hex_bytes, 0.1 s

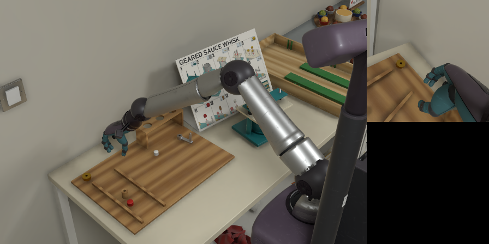R -248 1145 1303, 0 100 0, -88 0 47, 41, tips 15 19 124, 24 75 125, 6 75 125, -10 40 66, -21 39 60. Base. Camera 1248, -1 62 79, 100 1 0

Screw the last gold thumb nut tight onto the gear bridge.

8D08D183F8227FC74692A800800800800800800800800800800800800800800800800800800
